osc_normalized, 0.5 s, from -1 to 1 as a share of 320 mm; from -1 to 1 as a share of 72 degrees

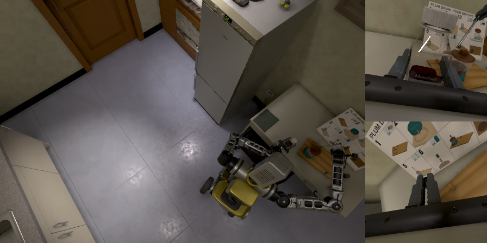R 614 -368 241, 79 -14 -60, -46 -78 -43, 6. L 492 -114 133, 91 -42 3, -42 -91 0, 55. Base. Camera -333 283 1679, 27 23 -94, 62 -79 -1

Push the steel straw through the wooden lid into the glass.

[-0.073, 0.084, 0.115, -0.289, -0.204, 0.224, 1.00, 0.000, 0.000, 0.000, 0.000, 0.000, 0.000, 0.19, 0.000, 0.000, 0.000]
